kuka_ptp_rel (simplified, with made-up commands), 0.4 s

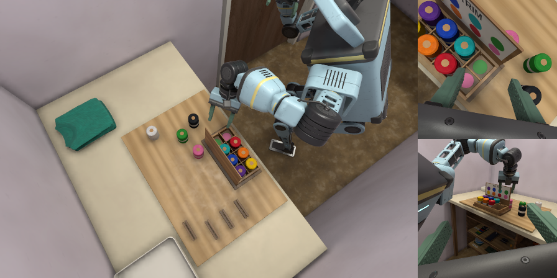R joints 67 7 -1 133 -78 85 -32, 372 -61 243, -12 99 2, 95 11 28, 110. L joints 24 129 12 115 -81 89 121, 431 491 171, 0 50 -86, 100 -1 -1, 64. Torso joints 278. Base. Camera 336 867 1051, 11 -31 -94, -93 -38 1

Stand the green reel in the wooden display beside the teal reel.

L: PTP_REL {A1 -13.72, A2 3.52, A3 5.77, A4 -13.91, A5 -3.72, A6 -9.32, A7 -14.62}
